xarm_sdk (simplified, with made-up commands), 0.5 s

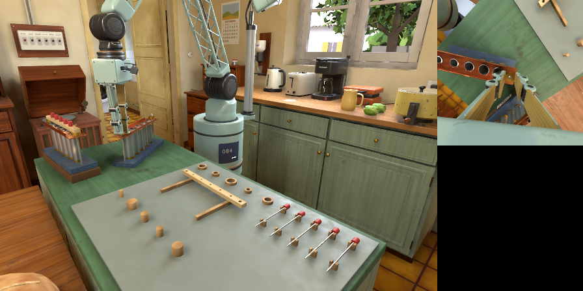R 318 -558 161, 0 0 -100, 85 -53 0, 28. Base. Camera 1318 -637 426, -85 41 -34, 44 90 0
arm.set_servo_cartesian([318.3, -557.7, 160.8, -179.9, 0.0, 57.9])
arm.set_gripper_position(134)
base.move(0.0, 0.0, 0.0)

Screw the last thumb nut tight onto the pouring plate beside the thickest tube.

arm.set_servo_cartesian([317.3, -557.8, 160.8, -179.9, -0.1, 11.7])
arm.set_gripper_position(107)
base.move(0.0, 0.1, 0.0)
